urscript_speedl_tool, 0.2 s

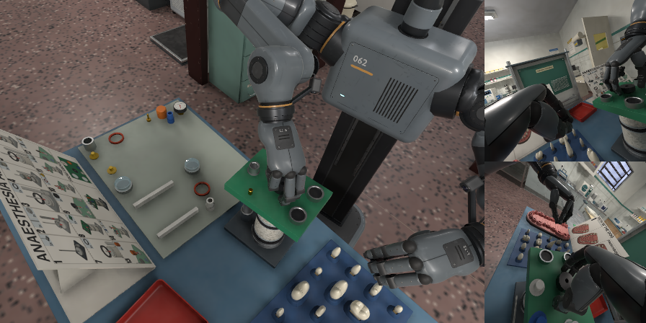R 116 494 355, 0 100 1, 25 1 -97, 48, tips 17 15 123, 26 79 125, 6 79 125, -13 40 66. L 260 487 202, -55 82 15, 77 44 46, 0, tips 16 -38 123, 24 -49 124, 6 -50 124, -13 -51 121. Base. Camera 723, 6 77 63, 100 -7 0

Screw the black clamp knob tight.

speedl(in_tool([-0.001, -0.001, -0.002, -0.01, -0.01, -1.76]), a=5) # right
rq_move(128) # right
set_thumb([0.000, 0.000, 0.000]) # right
set_index([0.000, 0.000, 0.000]) # right
set_middle([0.000, 0.000, 0.000]) # right
set_ring([0.000, 0.000, 0.000]) # right
speedl(in_tool([0.000, 0.000, 0.000, 0.00, 0.00, 0.00]), a=5) # left
rq_move(255) # left
set_thumb([0.000, 0.000, 0.000]) # left
set_index([0.000, 0.000, 0.000]) # left
set_middle([0.000, 0.000, 0.000]) # left
set_ring([0.000, 0.000, 0.000]) # left
set_base([0.000, 0.000, 0.00])
